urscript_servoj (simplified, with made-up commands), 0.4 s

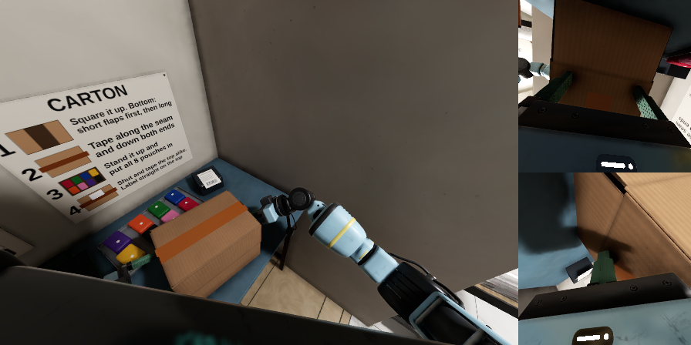R joints 49 10 -55 77 82 -58 -24, 447 104 119, -5 83 -56, -87 23 43, 0. L joints 40 90 -108 123 -116 -45 158, 234 308 115, 73 -65 -24, 66 75 0, 110. Torso joints 517. Base. Head 9 41. Camera 94 12 650, 74 11 -66, 15 -99 0
right: servoj([0.8636, 0.1794, -0.9581, 1.3490, 1.4368, -1.0186, -0.4261])
right: rq_move(255)
left: servoj([0.6994, 1.5679, -1.8785, 2.1438, -2.0267, -0.7921, 2.7650])
left: rq_move(0)
set_torso([0.517])
set_base([0.000, 0.000, 0.0000])
set_head([0.1487, 0.7215])

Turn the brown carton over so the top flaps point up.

right: servoj([0.9214, 0.1838, -0.9438, 1.4287, 1.4303, -1.0711, -0.3108])
left: servoj([0.7095, 1.6223, -1.8434, 2.1894, -2.1207, -0.8799, 2.5989])
set_base([0.000, 0.000, 0.0001])
set_head([0.1516, 0.7227])
